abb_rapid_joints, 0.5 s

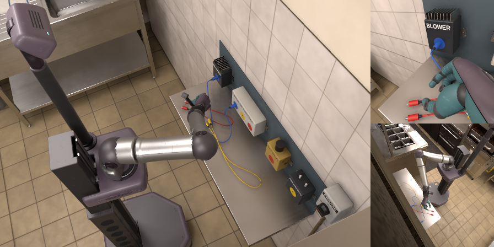R joints 21 77 52 109 -22 -15 0, 463 336 113, -26 66 -71, 91 41 5, 12, tips 15 28 124, 15 66 125, 7 44 74, -10 40 66, -22 39 60. Torso joints 831. Base. Camera 240 -713 1541, 8 54 -84, 96 -27 -9
MoveAbsJ [21.3,76.6,52.3,108.5,-22.2,-14.8,0.4], vmax, fine, tool0;
g_MoveTo 12.1;
Set_thumb [15.0,27.8,124.1];
Set_index [14.9,66.2,125.3];
Set_middle [6.5,43.5,74.3];
Set_ring [-10.2,39.9,66.1];
Set_little [-21.6,39.2,59.7];
Set_torso [831.5];
Set_base [0.0,0.0,0.0];

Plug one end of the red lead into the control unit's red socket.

MoveAbsJ [23.7,94.7,64.6,90.9,-35.8,20.6,-13.0], vmax, fine, tool0;
g_MoveTo 12.3;
Set_thumb [14.9,27.3,124.1];
Set_index [14.8,66.2,125.2];
Set_middle [5.7,43.7,73.8];
Set_ring [-10.3,40.1,65.6];
Set_little [-21.3,39.3,59.4];
Set_base [0.1,0.0,0.0];
